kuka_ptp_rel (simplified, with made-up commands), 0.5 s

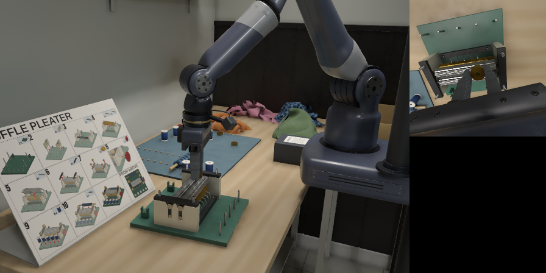R joints -47 45 86 0 49 -146, 379 343 141, 0 0 -100, -22 97 0, 26. Torso joints 578. Base. Camera 5 1119 510, 40 -87 -31, -91 -42 2

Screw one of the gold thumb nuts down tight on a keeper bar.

PTP_REL {A1 -5.35, A2 3.99, A3 -5.97, A4 -0.39, A5 2.16, A6 -17.08}
GRIP(0.2)
